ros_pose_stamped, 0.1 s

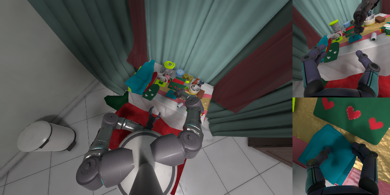R 437 -398 14, 48 -14 -86, -19 -98 5, 39, tips 0 -25 96, 8 25 97, -8 25 96. L 262 -145 166, 76 -62 -19, -62 -62 -47, 57, tips 0 34 96, 8 -34 96, -8 -34 97. Camera 42 -16 822, 46 -12 -88, -25 -97 0
right_pose: {position: {x: 0.4369, y: -0.3981, z: 0.0140}, orientation: {x: 0.961, y: -0.088, z: 0.256, w: 0.049}}
right_gripper: {position: 0.0394}
right_thumb: {thumb_x: 0.0000, thumb_y: -0.0255, thumb_z: 0.0959}
right_index: {index_x: 0.0076, index_y: 0.0252, index_z: 0.0969}
right_middle: {middle_x: -0.0076, middle_y: 0.0252, middle_z: 0.0960}
left_pose: {position: {x: 0.2623, y: -0.1453, z: 0.1663}, orientation: {x: 0.639, y: -0.429, z: 0.635, w: 0.058}}
left_gripper: {position: 0.0567}
left_thumb: {thumb_x: 0.0000, thumb_y: 0.0342, thumb_z: 0.0956}
left_index: {index_x: 0.0076, index_y: -0.0339, index_z: 0.0963}
left_middle: {middle_x: -0.0076, middle_y: -0.0336, middle_z: 0.0965}

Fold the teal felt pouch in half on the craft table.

right_pose: {position: {x: 0.4359, y: -0.3975, z: 0.0106}, orientation: {x: 0.962, y: -0.090, z: 0.254, w: 0.047}}
right_gripper: {position: 0.0405}
right_thumb: {thumb_x: 0.0000, thumb_y: -0.0270, thumb_z: 0.0959}
right_index: {index_x: 0.0076, index_y: 0.0258, index_z: 0.0970}
right_middle: {middle_x: -0.0076, middle_y: 0.0249, middle_z: 0.0970}
left_pose: {position: {x: 0.2627, y: -0.1457, z: 0.1660}, orientation: {x: 0.639, y: -0.429, z: 0.635, w: 0.058}}
left_gripper: {position: 0.0563}
left_thumb: {thumb_x: 0.0000, thumb_y: 0.0341, thumb_z: 0.0956}
left_index: {index_x: 0.0076, index_y: -0.0344, index_z: 0.0962}
left_middle: {middle_x: -0.0076, middle_y: -0.0334, middle_z: 0.0965}
